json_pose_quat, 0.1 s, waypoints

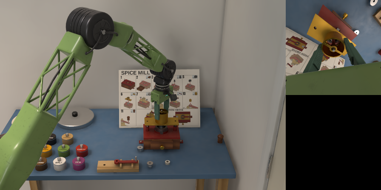R 903 -78 151, 0 0 -100, -100 2 0, 59. Base. Camera -285 -900 1002, 70 55 -46, 61 -79 -1
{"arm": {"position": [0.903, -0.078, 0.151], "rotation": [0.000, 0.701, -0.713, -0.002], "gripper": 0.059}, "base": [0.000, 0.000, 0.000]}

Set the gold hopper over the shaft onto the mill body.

{"arm": {"position": [0.903, -0.078, 0.143], "rotation": [0.001, 0.703, -0.712, 0.000], "gripper": 0.050}}
